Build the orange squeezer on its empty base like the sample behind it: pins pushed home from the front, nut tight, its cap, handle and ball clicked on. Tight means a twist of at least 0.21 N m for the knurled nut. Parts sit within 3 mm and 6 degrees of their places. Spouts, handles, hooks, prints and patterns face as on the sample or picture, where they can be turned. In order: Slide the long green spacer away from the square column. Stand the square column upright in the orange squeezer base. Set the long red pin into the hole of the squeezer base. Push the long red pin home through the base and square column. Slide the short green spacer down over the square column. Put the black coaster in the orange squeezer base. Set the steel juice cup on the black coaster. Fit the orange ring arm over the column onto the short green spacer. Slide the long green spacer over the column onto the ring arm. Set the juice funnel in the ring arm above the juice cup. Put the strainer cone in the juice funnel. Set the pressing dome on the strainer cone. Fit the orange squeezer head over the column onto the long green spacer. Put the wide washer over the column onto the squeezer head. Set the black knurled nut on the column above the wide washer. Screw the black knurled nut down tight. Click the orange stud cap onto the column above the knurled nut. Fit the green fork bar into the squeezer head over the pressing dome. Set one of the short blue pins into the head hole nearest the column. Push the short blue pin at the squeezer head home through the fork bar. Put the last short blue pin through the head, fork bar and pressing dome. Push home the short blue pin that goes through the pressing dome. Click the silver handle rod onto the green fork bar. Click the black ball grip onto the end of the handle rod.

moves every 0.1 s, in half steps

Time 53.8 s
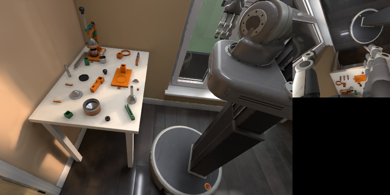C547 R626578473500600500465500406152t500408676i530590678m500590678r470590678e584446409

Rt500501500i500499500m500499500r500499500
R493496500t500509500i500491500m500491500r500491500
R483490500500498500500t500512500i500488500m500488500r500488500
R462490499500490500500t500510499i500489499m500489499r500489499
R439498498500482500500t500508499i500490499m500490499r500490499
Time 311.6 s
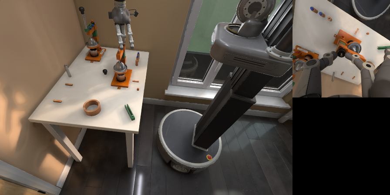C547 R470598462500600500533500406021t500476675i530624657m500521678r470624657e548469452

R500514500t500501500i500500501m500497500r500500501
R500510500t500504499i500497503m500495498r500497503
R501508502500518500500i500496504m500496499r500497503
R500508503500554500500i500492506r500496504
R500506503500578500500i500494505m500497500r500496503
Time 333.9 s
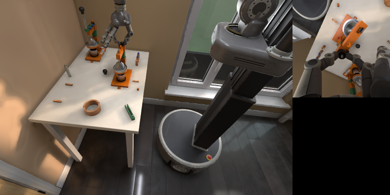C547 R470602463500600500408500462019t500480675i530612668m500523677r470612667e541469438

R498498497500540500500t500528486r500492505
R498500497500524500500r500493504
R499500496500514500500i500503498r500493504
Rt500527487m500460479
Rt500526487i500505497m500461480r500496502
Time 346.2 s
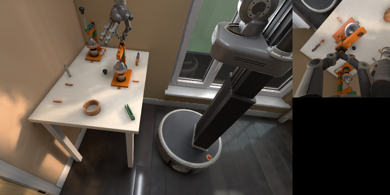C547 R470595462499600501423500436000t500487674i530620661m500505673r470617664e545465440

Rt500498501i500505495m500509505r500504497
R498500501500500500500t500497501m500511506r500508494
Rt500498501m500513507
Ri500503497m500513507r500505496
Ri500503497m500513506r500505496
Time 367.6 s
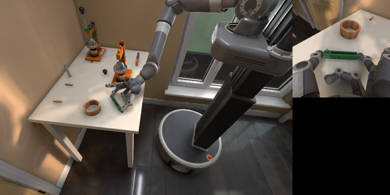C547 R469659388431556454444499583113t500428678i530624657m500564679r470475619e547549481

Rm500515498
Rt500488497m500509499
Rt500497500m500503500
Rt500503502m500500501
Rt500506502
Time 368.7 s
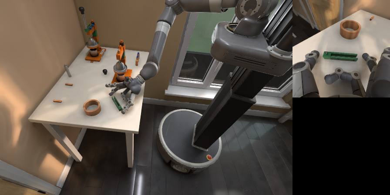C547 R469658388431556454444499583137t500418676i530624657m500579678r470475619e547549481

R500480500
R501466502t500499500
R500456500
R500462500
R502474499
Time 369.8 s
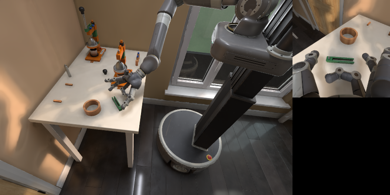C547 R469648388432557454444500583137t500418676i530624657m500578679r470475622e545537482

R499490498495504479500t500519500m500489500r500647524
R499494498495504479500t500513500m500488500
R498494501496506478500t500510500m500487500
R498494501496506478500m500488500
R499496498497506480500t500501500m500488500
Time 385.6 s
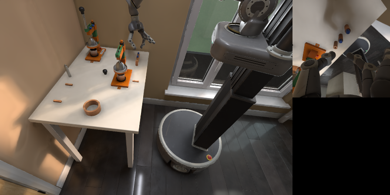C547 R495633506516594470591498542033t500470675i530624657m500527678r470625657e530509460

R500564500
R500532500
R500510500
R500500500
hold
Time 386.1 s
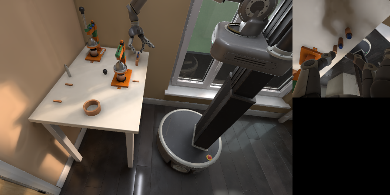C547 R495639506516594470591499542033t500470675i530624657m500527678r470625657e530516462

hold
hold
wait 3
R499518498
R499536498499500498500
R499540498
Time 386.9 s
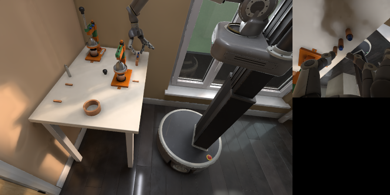C547 R495642506516594470591498542033t500470675i530624657m500527678r470625657e530519462

R500534500
R500526500
R499518498
R499508498
hold
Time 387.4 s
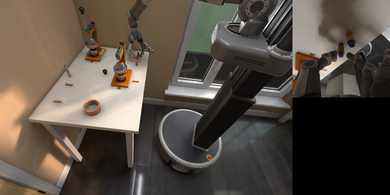C547 R494649506516594469591498542033t500470675i530624657m500527678r470625657e530525463

hold
R500500500
Rt500503501m500497501
Rt500511501m500489501
Rt500511500m500489500
Rt500505500m500496500
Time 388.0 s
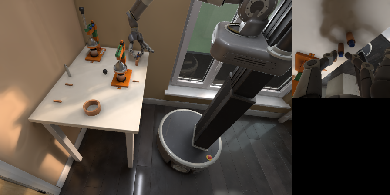C547 R495649506516594469591498542018t500478676i530624657m500519678r470625657e530525463

Rt500509497i500498502m500487495r500498501
Rt500504500i500501500m500496500r500500499
Rt500508497i500498501m500489496r500499500
Rt500518492i500496503m500473487r500495504
R500494500t500527486i500493506m500460475
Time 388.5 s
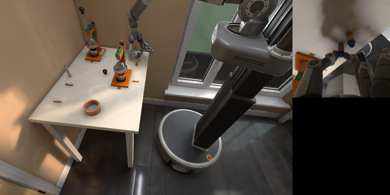C547 R495649506516594469591498542009t500482675i530619662m500515677r470622659e530524463

R500468500t500525488i500494505m500463478r500492506
R500440500503498500500i500495504m500463479r500492506
R499418498514490505500i500495504r500492505
R499408496524482509500i500495503m500463478r500492505
R500410490532476513500r500492505
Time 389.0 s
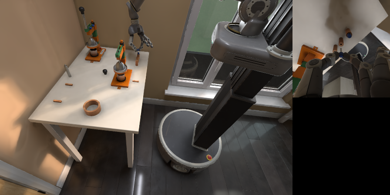C547 R494635506514596477588498547008t500483675i530611668m500514677r470611667e528505455

R502420486536472515500i500497502m500463479r500493504
R502426479539468519500i500494503r500493504
R500428473541466522500r500494504
R499434461539468526500
R498442454536468528500i500495503r500494503
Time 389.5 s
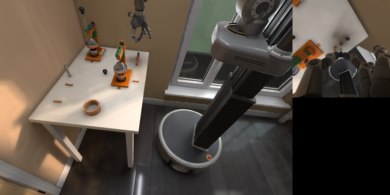C547 R494612499493598518571492570008t500483675i530602673m500514677r470600673e536472432

R497454452532470526500i500494503r500494503
R496468451528472524500
R498478450525474524500
R498484450523474525500i500498501e560466555
R495488446521472529500e543484555
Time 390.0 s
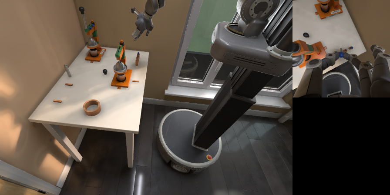C547 R492604486464586537552486584008t500483675i530596676m500514677r470595676e553456435

R491492444521470532500
R489498441518470531500
R493502443517470533500
R494506445515470534500
R494506445512470533500
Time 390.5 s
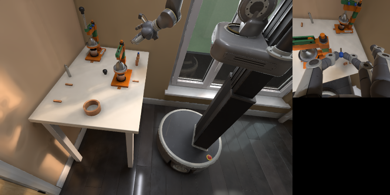C547 R490602470431563536532482593008t500483675i530595676m500514677r470595676e552461446

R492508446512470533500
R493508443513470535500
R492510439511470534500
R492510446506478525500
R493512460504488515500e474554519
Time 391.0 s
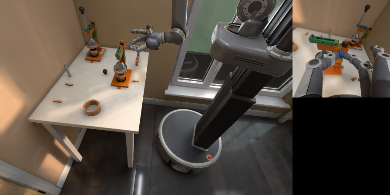C547 R487603453410538520513478597008t500483675i530595676m500514677r470595676e542480458

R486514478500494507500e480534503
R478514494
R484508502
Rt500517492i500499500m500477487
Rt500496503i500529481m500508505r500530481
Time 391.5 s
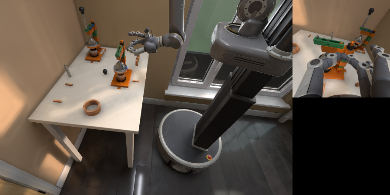C547 R484605451408535518511479597000t500488673i530595677m500505674r470595676e539485458

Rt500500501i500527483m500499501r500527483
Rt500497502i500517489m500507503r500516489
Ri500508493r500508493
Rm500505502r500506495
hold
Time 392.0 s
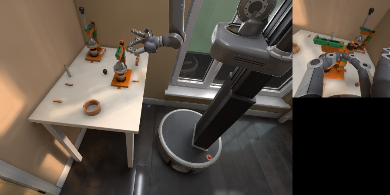C547 R484605451408535518511479597004t500485675i530622660m500512678r470623658e539485458

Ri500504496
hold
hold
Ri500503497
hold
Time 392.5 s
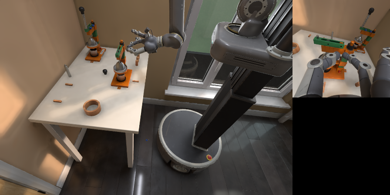C547 R484605451408535518511479597005t500485676i530621660m500513678r470625657e539485458

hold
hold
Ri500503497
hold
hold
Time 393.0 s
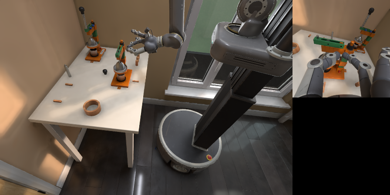C547 R484605451408535518511479597005t500485676i530620661m500513678r470625657e539485458

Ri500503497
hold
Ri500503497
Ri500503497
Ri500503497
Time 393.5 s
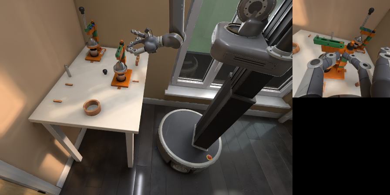C547 R484605451408535518511479597005t500485676i530618663m500513678r470625657e539485458

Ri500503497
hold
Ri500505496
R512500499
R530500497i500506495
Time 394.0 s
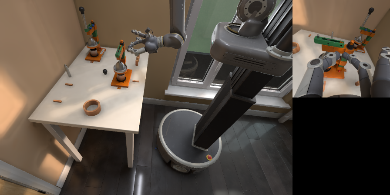C547 R486605450408535518511479597005t500485676i530620662m500513678r470625657e539485459

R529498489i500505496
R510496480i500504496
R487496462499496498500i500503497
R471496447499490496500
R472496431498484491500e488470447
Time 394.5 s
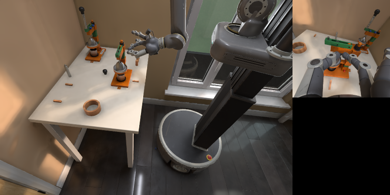C547 R484604440408537513505479598005t500485676i530624657m500513678r470625657e539484456

R483498416496476485500e495460436
R494500405497472482500e502454436
R503500403497470480500e509452438
R507500402497470480500e512452439
R512502399499470478500e514454438
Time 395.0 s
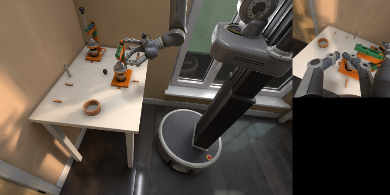C547 R484605414415552488476483596005t500485676i530624657m500513678r470625657e539473439

R515504396501472477500
R514502398503476478500
R514502398505478476500
R515502396505480476500
R515502396506484478500
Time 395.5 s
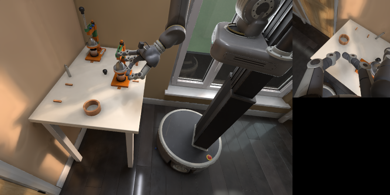C547 R488606385432569474454488588005t500485676i530624657m500513678r470625657e543462422

R514502398506488478500
R515504396508492477500e524478415
R518506397509494476500e527482408
R527510398509498476500
R537516405508502477500e524498415
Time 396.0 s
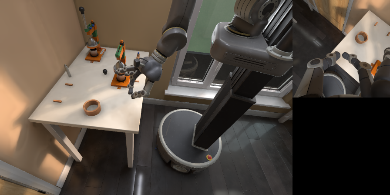C547 R494609356451584476447493584005t500485676i530624657m500513678r470625657e549457399

R548522420509506478500e522504419
R556528438509508478500e526506414
R567538460509512478500e532510412
R579546482508516477500e533514416
R582548499507520475500
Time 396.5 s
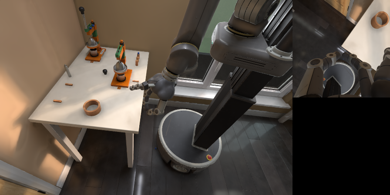C547 R513619344468594487456497590005t500485676i530624657m500513678r470625657e556460376

R578546512507524475500
R579548516506526478500
R581550519504524482500
R573548521503518488500
R555538517501508492500
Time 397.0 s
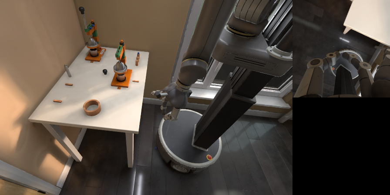C547 R533631348481598496474500597005t500485676i530624657m500513678r470625657e557466365

R536524508
R514510502
R503502500500502500500
hold
hold
hold
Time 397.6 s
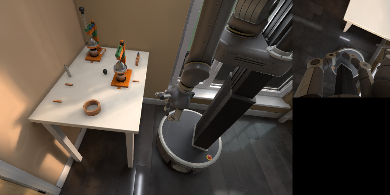C547 R537635349483598496476500597005t500485676i530624657m500513678r470625657e553469366

hold
B499500500
B491500500
B477500500
B462500500
B452500500
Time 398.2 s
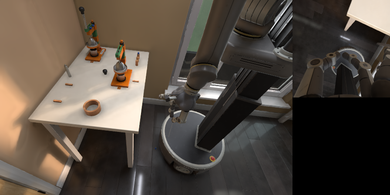C547 R545635346483599496476500597005t500485676i530624657m500513678r470625657e562469363

B445500500
B443500500
B446500500
B453500500
B463500500
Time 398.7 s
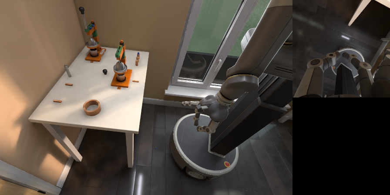C547 R574634335483598496476500597005t500485676i530624657m500513678r470625657e589469352

B476500500
hold
hold
B500500500
R500502500
